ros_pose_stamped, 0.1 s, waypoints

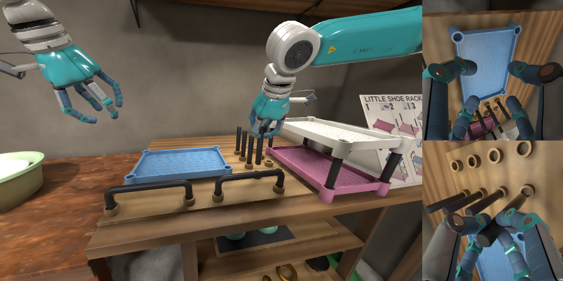R 481 -314 165, 45 -21 -87, -29 89 -37, 15, tips 0 -12 123, 14 0 123, 0 16 123, -14 0 123. L 560 78 236, 42 -26 -87, 77 61 19, 50, tips 0 31 123, 32 0 123, 0 -31 124, -32 0 123. Base. Head -21 20. Camera 164 -33 279, 88 -34 -34, -36 -93 0
right_pose: {position: {x: 0.4811, y: -0.3137, z: 0.1647}, orientation: {x: -0.184, y: 0.949, z: -0.153, w: 0.207}}
right_gripper: {position: 0.0148}
right_thumb: {thumb_x: 0.0000, thumb_y: -0.0118, thumb_z: 0.1227}
right_index: {index_x: 0.0141, index_y: 0.0000, index_z: 0.1232}
right_middle: {middle_x: 0.0000, middle_y: 0.0164, middle_z: 0.1227}
right_ring: {ring_x: -0.0140, ring_y: 0.0000, ring_z: 0.1225}
left_pose: {position: {x: 0.5605, y: 0.0776, z: 0.2360}, orientation: {x: 0.439, y: 0.861, z: -0.021, w: 0.257}}
left_gripper: {position: 0.0495}
left_thumb: {thumb_x: 0.0000, thumb_y: 0.0315, thumb_z: 0.1231}
left_index: {index_x: 0.0315, index_y: 0.0000, index_z: 0.1231}
left_middle: {middle_x: 0.0000, middle_y: -0.0315, middle_z: 0.1235}
left_ring: {ring_x: -0.0321, ring_y: 0.0000, ring_z: 0.1234}
base: {forward: 0.0000, left: 0.0000, turn_left: 0.000}
head: {pan: -0.367, tilt: 0.343}

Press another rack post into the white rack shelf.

right_pose: {position: {x: 0.4811, y: -0.3133, z: 0.1694}, orientation: {x: -0.185, y: 0.951, z: -0.149, w: 0.199}}
right_gripper: {position: 0.0000}
right_thumb: {thumb_x: 0.0000, thumb_y: -0.0019, thumb_z: 0.1172}
right_index: {index_x: -0.0014, index_y: 0.0000, index_z: 0.1151}
right_middle: {middle_x: 0.0000, middle_y: 0.0013, middle_z: 0.1153}
right_ring: {ring_x: -0.0005, ring_y: 0.0000, ring_z: 0.1154}
left_pose: {position: {x: 0.5605, y: 0.0776, z: 0.2358}, orientation: {x: 0.440, y: 0.860, z: -0.025, w: 0.256}}
left_gripper: {position: 0.0489}
left_thumb: {thumb_x: 0.0000, thumb_y: 0.0311, thumb_z: 0.1230}
left_index: {index_x: 0.0320, index_y: 0.0000, index_z: 0.1230}
left_middle: {middle_x: 0.0000, middle_y: -0.0314, middle_z: 0.1236}
left_ring: {ring_x: -0.0322, ring_y: 0.0000, ring_z: 0.1226}
head: {pan: -0.365, tilt: 0.343}
